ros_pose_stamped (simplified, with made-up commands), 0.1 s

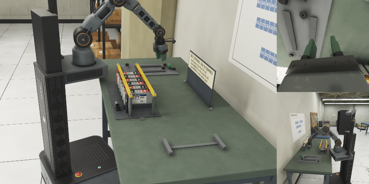R 554 -153 127, 18 0 -98, 2 -100 1, 43. Base. Camera -577 -1650 739, 49 76 -42, 85 -52 4
pose: {position: {x: 0.5535, y: -0.1532, z: 0.1269}, orientation: {x: 0.996, y: 0.010, z: 0.093, w: 0.002}}
gripper: {position: 0.0431}
base: {forward: 0.0000, left: 0.0000, turn_left: 0.000}

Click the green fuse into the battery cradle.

pose: {position: {x: 0.6020, y: -0.1318, z: 0.1111}, orientation: {x: 0.992, y: -0.059, z: 0.110, w: 0.010}}
